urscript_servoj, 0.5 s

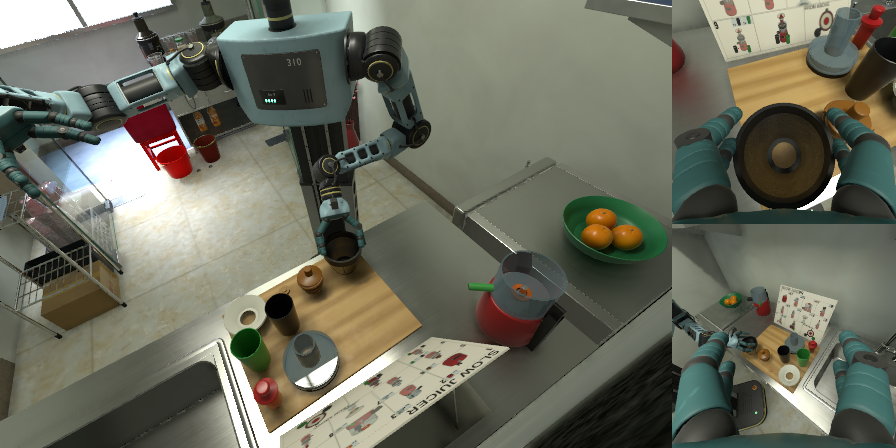R joints 74 57 -35 73 -54 94 -136, 527 -274 556, 17 88 -45, 97 -23 -10, 112, tips 19 -66 131, 19 66 131, -19 66 131, -19 -66 131. L joints -21 22 -46 126 -48 -77 160, 354 138 125, 73 24 -64, 31 -95 0, 87, tips 18 52 131, 19 -52 131, -19 -61 128, -19 62 128. Torso joints 935. Base. Camera 894 287 825, -65 -19 -73, -15 98 -12
servoj([1.2864, 1.0011, -0.6142, 1.2790, -0.9394, 1.6460, -2.3754]) # right
rq_move(0) # right
set_thumb([0.019, -0.066, 0.131]) # right
set_index([0.019, 0.066, 0.131]) # right
set_middle([-0.019, 0.066, 0.131]) # right
set_ring([-0.019, -0.066, 0.131]) # right
servoj([-0.3734, 0.3793, -0.7970, 2.2070, -0.8345, -1.3478, 2.7962]) # left
rq_move(55) # left
set_thumb([0.018, 0.052, 0.131]) # left
set_index([0.019, -0.052, 0.131]) # left
set_middle([-0.019, -0.061, 0.128]) # left
set_ring([-0.019, 0.062, 0.128]) # left
set_torso([0.935])
set_base([0.000, 0.000, 0.0000])

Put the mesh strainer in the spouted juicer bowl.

servoj([1.2867, 1.0014, -0.6140, 1.2803, -0.9393, 1.6457, -2.3742]) # right
servoj([-0.2413, 0.4394, -0.5445, 2.3535, -0.5035, -1.4283, 2.5636]) # left
rq_move(54) # left
set_index([0.019, -0.053, 0.131]) # left
set_middle([-0.019, -0.036, 0.132]) # left
set_ring([-0.019, 0.036, 0.132]) # left
set_base([0.000, 0.000, 0.0003])
